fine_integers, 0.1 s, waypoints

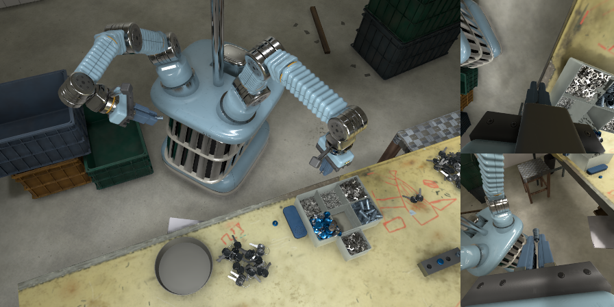R 471 85 127, -48 57 -67, 76 65 1, 11. L 315 591 54, 1 0 -100, 49 87 0, 5. Camera 942 622 1028, -46 -26 -85, -51 86 1
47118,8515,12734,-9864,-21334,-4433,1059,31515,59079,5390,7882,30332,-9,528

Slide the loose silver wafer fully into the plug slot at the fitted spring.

47087,8477,12675,-9973,-21299,-4459,882,33228,57194,6390,10219,28436,-603,631
